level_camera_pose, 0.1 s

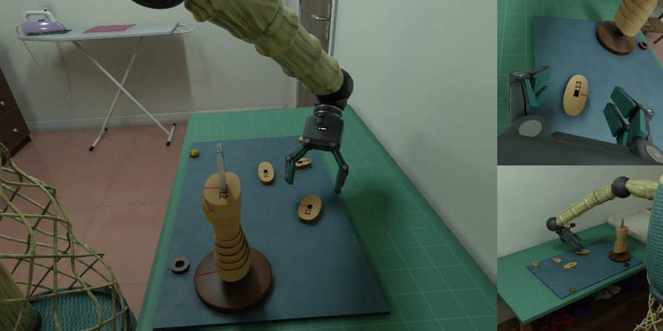R 119 426 581, -27 70 -66, -93 -1 37, 94. Camera 498, -3 54 84, 100 5 0
R530606395473570434407499537094

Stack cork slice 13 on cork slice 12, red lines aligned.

R529608394473571434407499537060
